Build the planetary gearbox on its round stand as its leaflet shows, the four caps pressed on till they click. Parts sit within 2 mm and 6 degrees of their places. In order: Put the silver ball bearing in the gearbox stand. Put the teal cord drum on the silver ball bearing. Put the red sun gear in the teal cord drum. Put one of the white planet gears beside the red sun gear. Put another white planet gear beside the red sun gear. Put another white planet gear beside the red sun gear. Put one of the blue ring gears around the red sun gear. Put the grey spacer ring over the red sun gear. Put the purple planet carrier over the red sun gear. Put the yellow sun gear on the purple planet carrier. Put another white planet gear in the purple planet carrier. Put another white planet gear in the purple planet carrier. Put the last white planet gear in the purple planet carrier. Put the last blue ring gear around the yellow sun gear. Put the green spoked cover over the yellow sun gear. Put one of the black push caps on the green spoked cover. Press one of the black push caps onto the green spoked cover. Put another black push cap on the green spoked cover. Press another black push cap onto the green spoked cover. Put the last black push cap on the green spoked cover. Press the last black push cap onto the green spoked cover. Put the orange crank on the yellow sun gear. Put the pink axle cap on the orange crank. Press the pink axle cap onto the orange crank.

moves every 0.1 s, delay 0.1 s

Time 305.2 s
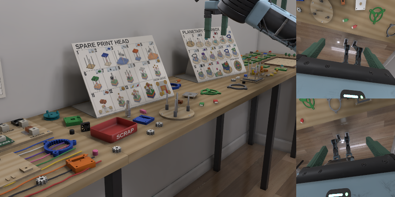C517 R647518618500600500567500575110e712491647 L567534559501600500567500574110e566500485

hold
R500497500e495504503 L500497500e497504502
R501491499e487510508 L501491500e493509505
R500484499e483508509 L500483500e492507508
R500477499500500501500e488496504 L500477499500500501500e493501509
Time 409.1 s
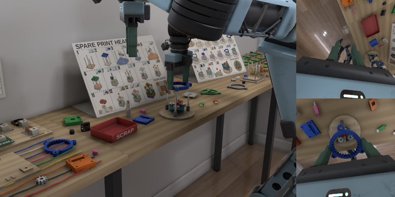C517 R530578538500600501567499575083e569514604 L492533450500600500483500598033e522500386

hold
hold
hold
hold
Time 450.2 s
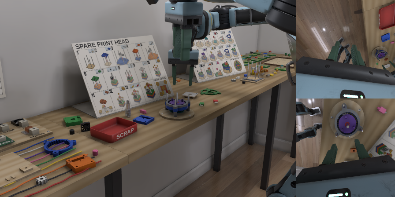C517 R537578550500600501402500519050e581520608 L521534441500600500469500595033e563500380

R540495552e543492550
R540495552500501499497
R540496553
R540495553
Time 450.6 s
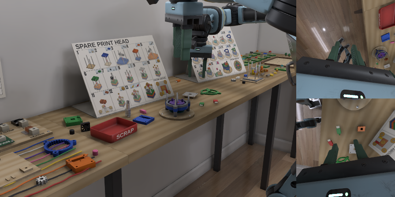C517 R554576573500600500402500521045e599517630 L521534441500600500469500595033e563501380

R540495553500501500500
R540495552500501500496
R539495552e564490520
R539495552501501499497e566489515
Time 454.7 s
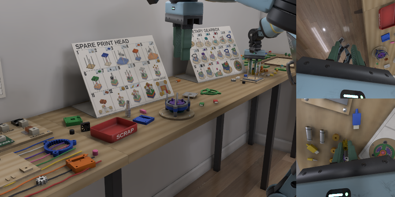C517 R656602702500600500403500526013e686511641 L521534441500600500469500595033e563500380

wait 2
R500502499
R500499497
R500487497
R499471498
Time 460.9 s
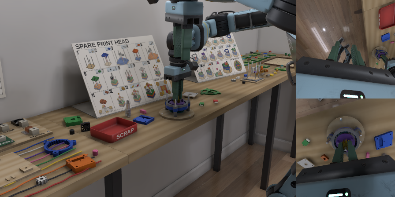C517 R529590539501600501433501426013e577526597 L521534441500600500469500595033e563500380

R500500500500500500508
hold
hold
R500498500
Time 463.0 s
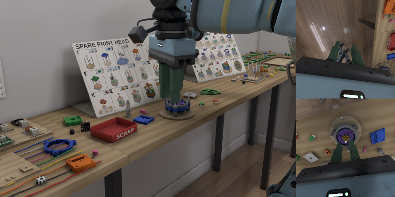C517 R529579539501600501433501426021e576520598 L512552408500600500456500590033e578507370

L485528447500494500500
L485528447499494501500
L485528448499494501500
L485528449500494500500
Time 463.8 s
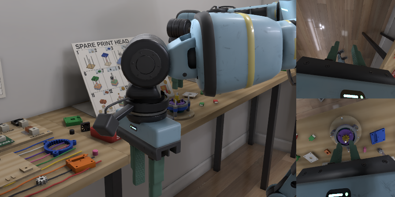C517 R529579539501600501433501426021e576520598 L500576363501600501441500581036e576511371

hold
hold
hold
L500500500
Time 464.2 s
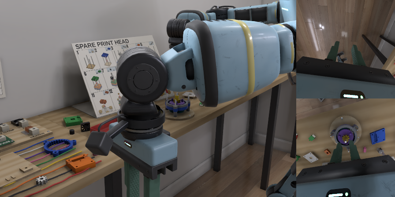C517 R529579539501600501433501426021e576520598 L498579358500600500439500579036e573511373

hold
B501501496
B502504485
B503510470
B504515455
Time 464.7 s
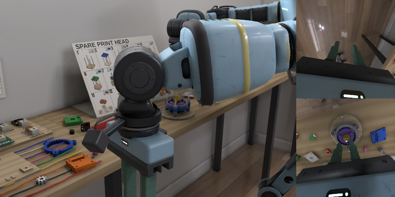C517 R529579540501600501432501427021e577520599 L496578360500600500441500580036e571511373

B505519443
B506521434
B507522429
B508523429
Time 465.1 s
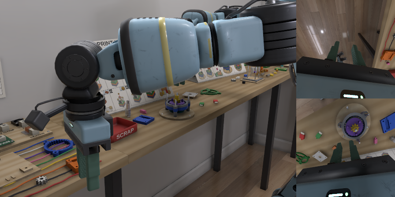C517 R533579551501600500421501439021e590520602 L470579380500600500454500589036e546511380

B507522434
B506519441
B505515452
B503511466
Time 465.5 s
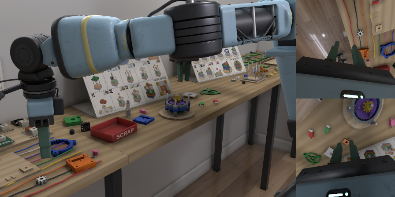C517 R539579565501600500410501456021e605520603 L443579409500600500473500596036e518511395

B501506482
hold
hold
hold
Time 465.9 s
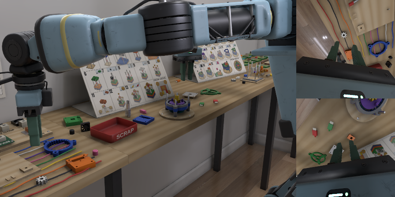C517 R542579569501600500407501462021e610520602 L436579420500600500480500598036e509511400

hold
hold
hold
hold
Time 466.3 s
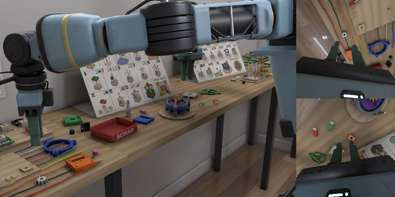C517 R542579569501600500407501462021e610520602 L436579420500600500480500598036e510511400

L500514501
L499529502
L499535502
L499531502
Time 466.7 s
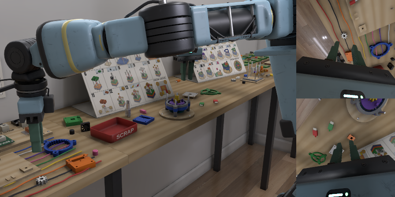C517 R542579569501600500407501462021e610520602 L436585420500600500480500598036e509513402

L500518500
hold
L500500500
hold
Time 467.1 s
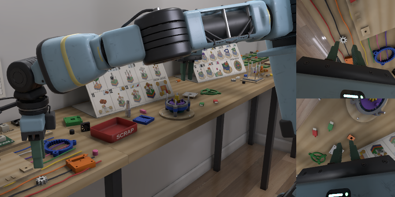C517 R542579569501600500407501462021e610520602 L436593420500600500480500598036e508516404

L500501500
L501507498
L503514497500500500497
L504517496
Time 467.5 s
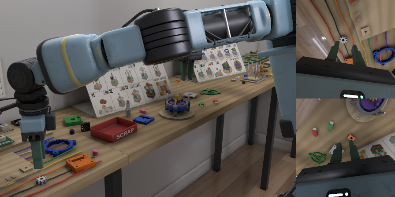C517 R542579569501600500407501462021e610520602 L436594420500600500480500598036e508516404

L503515497
L502509498500501500500
hold
L500500500500500500500
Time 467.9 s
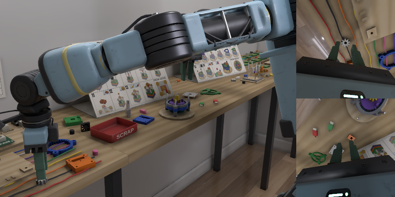C517 R542579569501600500407501462021e610520602 L437600419500600500480500598033e508518404

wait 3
L500501500
L500504500
L500506500
L500506500
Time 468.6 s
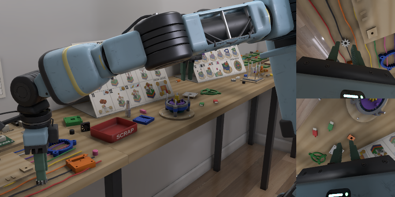C517 R542579569501600500407501462021e610520602 L437601419500600500480500598033e508518404

L500505500
L500505500
L500506500
L500506500
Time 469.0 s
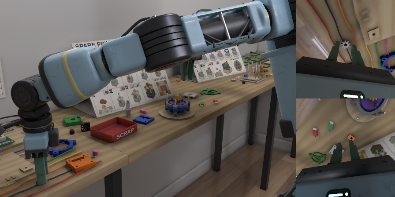C517 R542579569501600500407501462021e610520602 L437603419500600500480500598033e508519405

L500506500
L500505500
L500505500
hold
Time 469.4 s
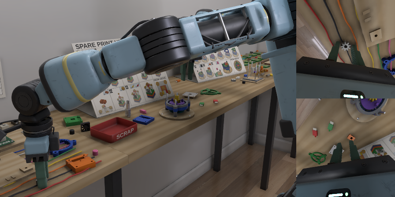C517 R542579569501600500407501462021e610520602 L437606419500600500480500598033e507520406

L500500500
hold
hold
hold
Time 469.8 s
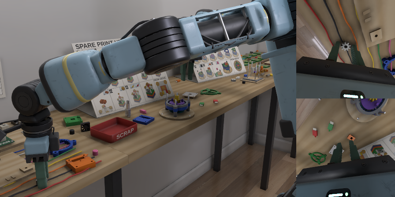C517 R542579569501600500407501462021e610520602 L437606419500600500480500598033e507520406

hold
hold
L500501500500500500467
hold
hold
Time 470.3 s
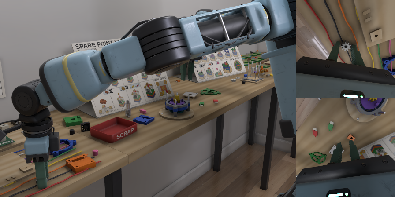C517 R542579569501600500407501462021e610520602 L438606419500600500480500598026e507520406

hold
hold
hold
R507496505500492500500 L500487500
R515491511500483500500 L500473501
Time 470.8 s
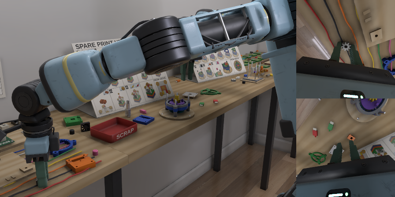C517 R542579569501600500408501461021e610520602 L438606419500600500480500598025e507520406

R521486516500476500500 L502459502
R525485517500472500500 L506453506
R526484518500471500500 L514452515500499499500
R526485519500470500500 L522456526500498499500
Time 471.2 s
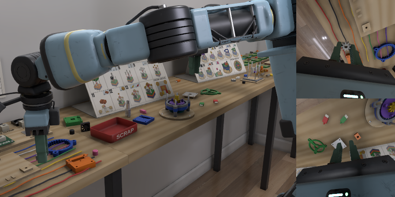C517 R552573576500600500428501430021e618517609 L439588421499600500480500598025e510514400

R525485519500470500500 L531469538
R526484519500470500500 L537484547500499500500
R526484519500470500500 L540495551500498500500
R526484519500470500500 L541499551
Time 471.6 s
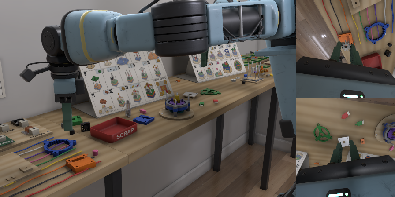C517 R563566584500600500466500406021e630513616 L453576438499600500478500597025e515511393

R526485519501470500500 L541500551500499499500
R526485519501470499500 L541501551500499499500
R525485519500470499500 L541501551
R525484519500470500500 L541501552501498499500e486500520
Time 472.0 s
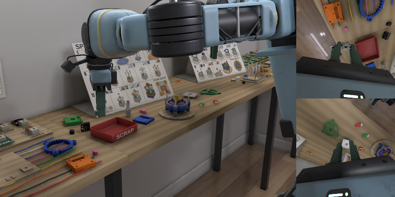C517 R574560592500600501510501401021e643510621 L471576460499600499476501597025e513511395

R526484518500470500500 L541501552
R526484518500470500500 L540499551500499500500
R526485519500470499500e530492503 L541501550500499500500
R526485519500470499500 L541500551500498500500
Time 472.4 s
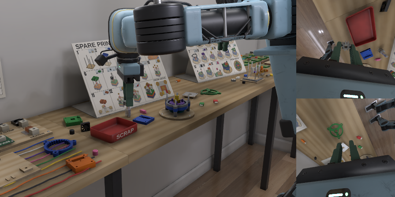C517 R585553600499600500553500415021e656507623 L489576482500600499474501597025e506512406

R526485519500470500500 L540500551e482503546
R526484519501470500500 L540500551500499500500e484502550
R526484519501470500500 L541500551500499500500e487503553
R526484519500470499500 L541500551500498499500
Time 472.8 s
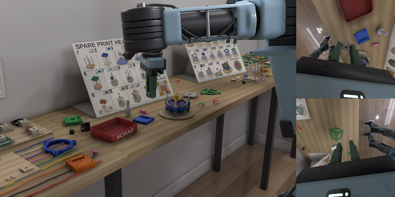C517 R597546608500600500584500446021e669504623 L507576504499600499472501596025e499514425

R526484519500469499500 L540500551501498499500
R526485519500469500500 L540502551
R526485518500470500500 L539504549500499500500
R525485518501471499500 L537507546500498500500
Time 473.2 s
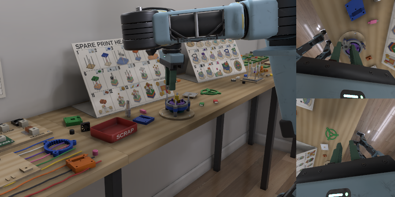C517 R608539616500600500599500489021e681504621 L524577526500600499470501595025e497517451

R522487516501475499500 L529512535
R517489512500480500500 L519514523e508505527
R509494506500488500500 L508509511
L502502503
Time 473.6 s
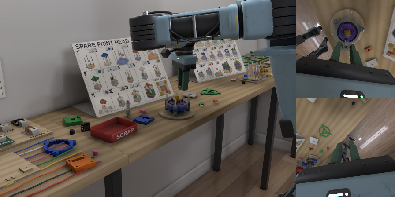C517 R617534622500600500597500523021e689503619 L535581540500600499468501595025e501520470

hold
hold
hold
L500500500
L500505499
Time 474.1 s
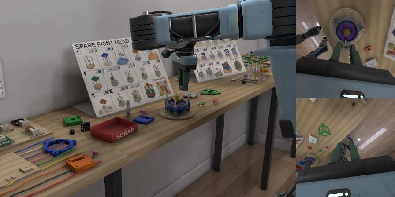C517 R617534622500600500597500524021e689503619 L535582540500600499468501595025e501520471

L501512498
L501517498
L500518499
L500514500
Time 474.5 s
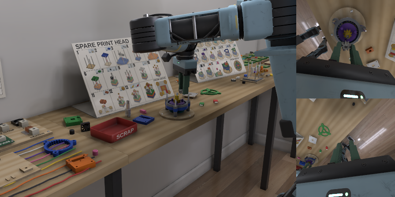C517 R617534622500600500597500524021e689503619 L536586539500600499468501595025e501523471

L500507501
hold
hold
hold
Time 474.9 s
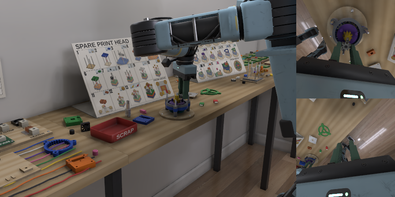C517 R617534622500600500597500524021e689503619 L536590539500600499468501595025e502524471

L500501499
L500504499
L500506500
L500506500
L500505500
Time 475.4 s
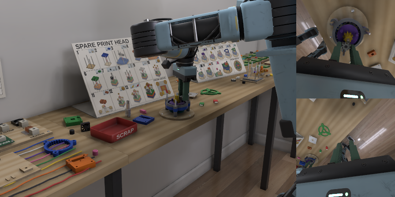C517 R617534622500600500597500524021e689503619 L536591539500600499468501595025e502525471

L500505500
L500504500
hold
L500501500
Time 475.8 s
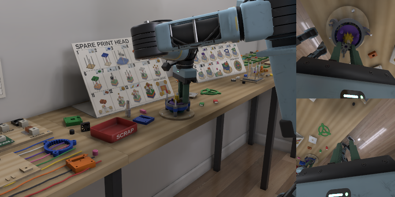C517 R617534622500600500597500524021e689503619 L536593539500600499468501595025e502526471

hold
hold
L500500500500500500510
L500500500500500500508
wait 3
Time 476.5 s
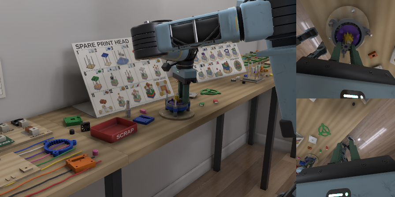C517 R617534622500600500597500524021e689503619 L536593539500600499468501595025e502526471

hold
L500493500
L501480500
L500470500
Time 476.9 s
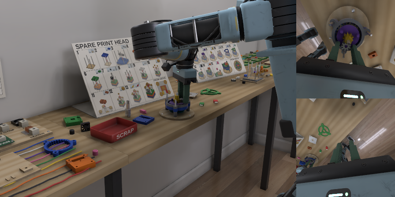C517 R617534622500600500597500524021e689503619 L536593539500600499468501595033e502526471

L500467500
L500473500
L500487500
L500497500
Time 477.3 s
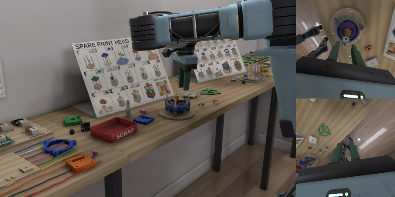C517 R617534622500600500597500524021e689503619 L536580539500600500468500595033e501520471

hold
L500500500
R500506505500504500503
R500519514500511500500
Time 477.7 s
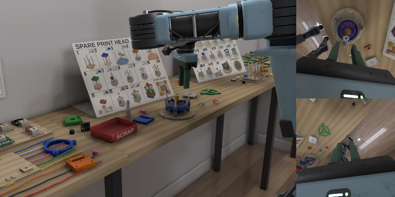C517 R617534622500600500597500523022e689503619 L536579539500600499468501595033e501520471

R500533523500519500500
R500544531500525500500
R500551535500529500505e501510500
R500553537500530500500e500510500
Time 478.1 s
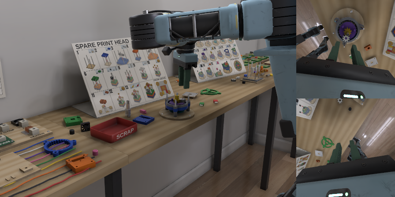C517 R617549633500600500600500493029e691507619 L536579539500600499468501595033e501520471

R500552537500530501503e496512501
R499553537500530501500e492513502
R499554537500530500503
R499553537501530500500
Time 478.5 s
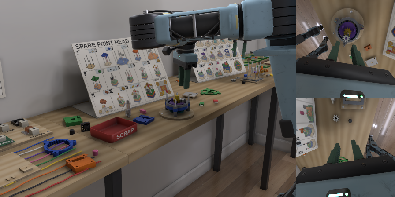C517 R617572649500600499587499450035e688512619 L536579539500600499468501595033e501520471

R500548534501528500500
R500540528501523500500
R499527519501516501500
R499513509501508501500
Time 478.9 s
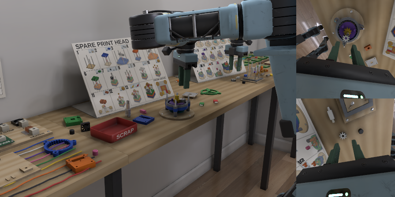C517 R618591662501600499562499422035e680519621 L536579539500600499468501595033e501520471

hold
R499499500500500500500
hold
R499500500
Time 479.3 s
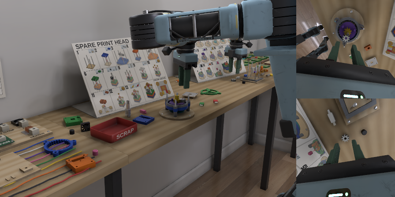C517 R618593663500600500559500419035e679521621 L536579539500600499468501595033e501520471

R500505500
R501515500500501500500
R502523501
R501525501
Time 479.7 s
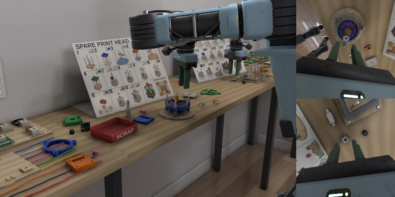C517 R618597663500600500558500419035e678522621 L536579539500600499468501595033e501520471

R500521501
R500515500
R500508500
R501504500
